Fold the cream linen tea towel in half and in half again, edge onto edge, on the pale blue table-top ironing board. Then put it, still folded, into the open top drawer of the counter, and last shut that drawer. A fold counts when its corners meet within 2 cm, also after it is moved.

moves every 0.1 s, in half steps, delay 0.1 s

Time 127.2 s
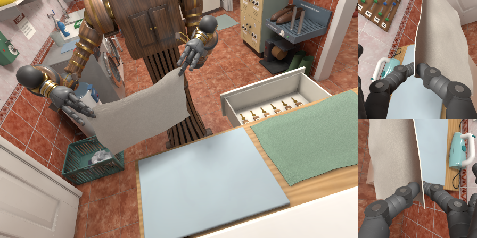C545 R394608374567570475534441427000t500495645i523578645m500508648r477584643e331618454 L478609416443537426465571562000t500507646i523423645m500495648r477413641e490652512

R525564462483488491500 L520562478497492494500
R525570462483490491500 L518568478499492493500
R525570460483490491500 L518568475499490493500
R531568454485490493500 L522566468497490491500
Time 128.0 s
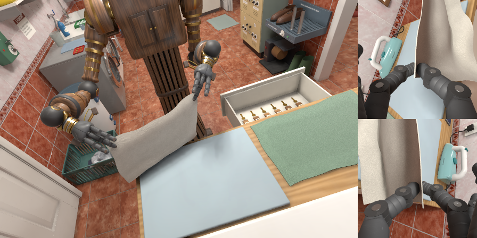C545 R406632356578557473536425444000t500495645i523578645m500508648r477584643e351629451 L487633403457540419464575556000t500507646i523423645m500495648r477413641e490654521

R543546440493498496500 L532546456496490493500
R541544442494498497500 L534544451495494494500
R541540442493500498500 L537540449496496496500
R543536440 L540536446497498497500
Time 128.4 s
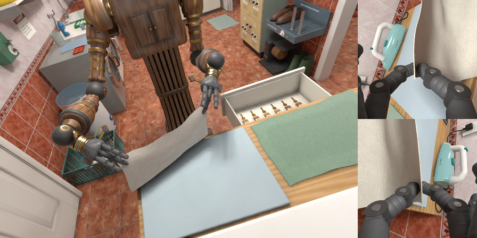C545 R417644341581553473535421449000t500495645i523578645m500508648r477584643e368625440 L495644392466539415466579551000t500508646i523423645m500495647r477413641e496654517

R540532443496500498500 L540532446494500497500
R534526451496500498500 L535528453
R529526458496502498500 L531524460497498497500
R528526460496504501500 L529524458497498497500
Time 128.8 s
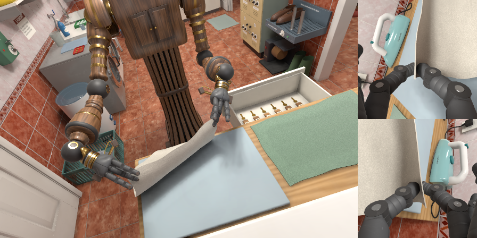C545 R424650330582551472534419452000t500495645i523578645m500508648r477584643e376617432 L502651381466538414467581549000t500508646i523423645m500495647r477413641e503653512

R532528453493512504500 L532528453496500498500
R537528451490520510500 L537528449496500498500
R535528456490522512500 L535526453497500497500
R529522461490524512500 L529520461
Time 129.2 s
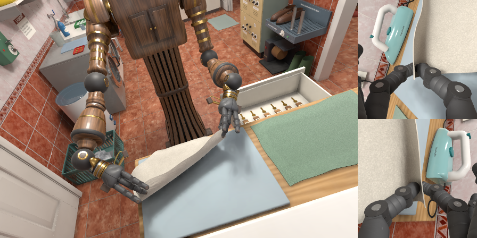C545 R432656320578551463532418453000t500494645i523578645m500508648r477584643e384605425 L509657371467536413468582547000t500508646i523423645m500495647r477413641e509650504

R525514468490522512500 L523514470
R518516478494520511500 L518514478501498501500
R507516490501514510500 L506518492506498503500
R496522507510504510500 L494520508513500507500
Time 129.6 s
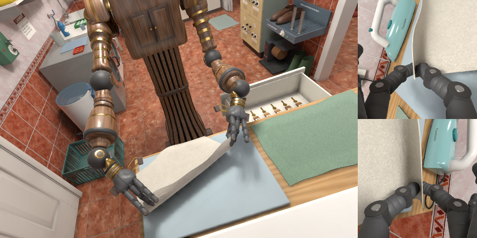C545 R437660313566555448532418453000t500494645i523578645m500507647r477584643e391604425 L515661363467536413468583546000t500508646i523423645m500495647r477413641e513647497

R480518525518494510500 L481518529518500513500
R469512537527490508500 L471516542519500515500
R463512543529490508500 L463512549518500513500
R465506539525490506500 L460510551513500507500
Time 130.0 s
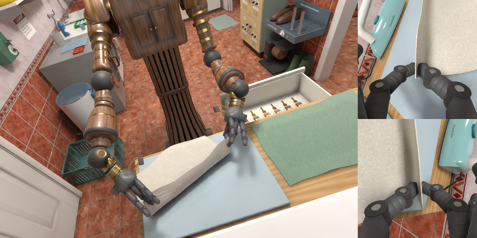C545 R434665317562566457539427444000t500495645i523578645m500508648r477584643e390604425 L511665368464544417461573556000t500507646i523423645m500495648r477413641e512648499

R467504534523490503500 L459510553504500502500
R468502530518492502500 L459510553499500499500
R467502529517494500500 L458508551494500497500
R465504530517494500500 L458508551493500496500
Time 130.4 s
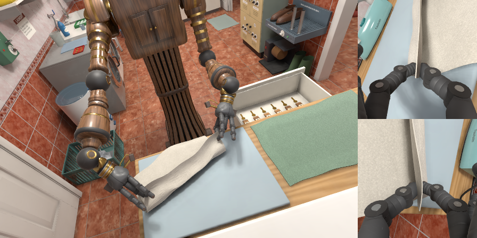C545 R427667325562574473545438435000t500495645i523578645m500508648r477584643e386603424 L502668380463546420459570559000t500507646i523423645m500495648r477413641e505652509

R465500527516494502500 L458508551493500496500
R470502526516496502500 L463508549494502497500
R475502521513498502500 L471506539497502497500
R481500512507498502500m500480490 L482504525497500497500
